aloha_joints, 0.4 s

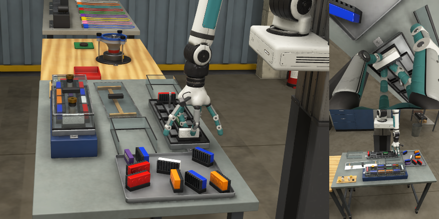R joints -27 40 127 9 11 104, 406 188 908, 2 4 -100, 9 -100 -4, 24, tips 0 -20 147, 89 -29 145, 11 16 145, -12 16 145, -89 -29 145. Torso joints 836. Base. Camera 697 1819 1583, -11 -93 -35, -99 10 5
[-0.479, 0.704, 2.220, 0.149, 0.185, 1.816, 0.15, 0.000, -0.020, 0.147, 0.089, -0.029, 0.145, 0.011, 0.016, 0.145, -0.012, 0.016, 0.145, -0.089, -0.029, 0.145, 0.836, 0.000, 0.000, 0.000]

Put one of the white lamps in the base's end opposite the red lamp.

[-0.475, 0.712, 2.219, 0.168, 0.178, 1.793, 0.06, 0.000, -0.002, 0.137, 0.089, -0.028, 0.145, 0.009, 0.001, 0.139, -0.009, 0.004, 0.140, -0.089, -0.029, 0.145, 0.836, 0.000, 0.000, 0.000]
